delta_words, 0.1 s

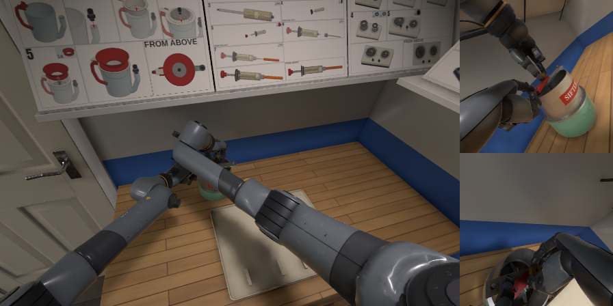R -60 573 611, -2 100 0, 58 2 81, 20, tips 16 29 123, 25 65 124, 6 65 124, -13 41 58. L -146 624 558, 21 89 41, -40 46 -79, 0, tips 35 -77 94, 30 -110 120, 6 -40 65, -13 -37 60. Base. Camera 743, 0 66 75, 100 0 0

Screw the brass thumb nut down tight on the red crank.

R right 2 away 2 ccw 6 tipright 1 open 3t501498500i500502500m500502500r500500501 L left 1 down 9 near 1 tipnear 1 tipleft 1t500500500i499515505m500500500r500500500 B500500500
